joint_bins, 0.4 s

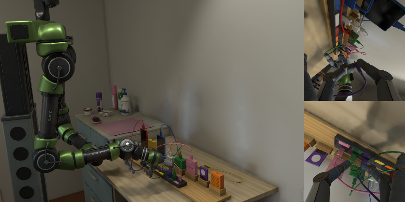R joints -8 -20 111 -48 -31 -92, 521 -184 77, 64 22 -73, -65 66 -38, 61, tips 0 -17 144, 12 101 131, -12 21 147. L joints -57 -21 93 51 66 159, 418 -30 130, 88 -44 -16, 35 39 85, 50, tips 0 14 145, 12 -103 128, -12 -3 143. Torso joints 628. Base. Camera 147 -1556 748, 22 95 -23, 97 -23 -5

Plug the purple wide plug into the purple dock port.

132 129 129 142 131 113 124 128 128 128 128 128 128 128 128 128 128 128 128 128 128 128 72 128 128 128 128 128 128 128 128 128 128 128 128 128
